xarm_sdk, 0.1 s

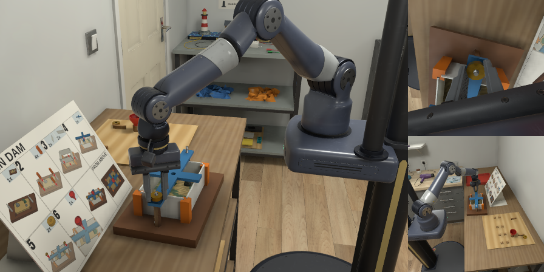R 456 466 953, -1 1 -100, 87 49 0, 27. Base. Camera 161 1254 1492, 20 -89 -42, -97 -22 1
arm.set_servo_cartesian([455.8, 465.6, 952.9, 179.9, -0.8, 119.0])
arm.set_gripper_position(208)
base.move(0.0, 0.0, 0.0)

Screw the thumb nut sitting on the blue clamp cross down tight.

arm.set_servo_cartesian([456.2, 465.2, 953.0, 180.0, -0.7, 117.0])
arm.set_gripper_position(3)
base.move(0.1, -0.2, 0.0)
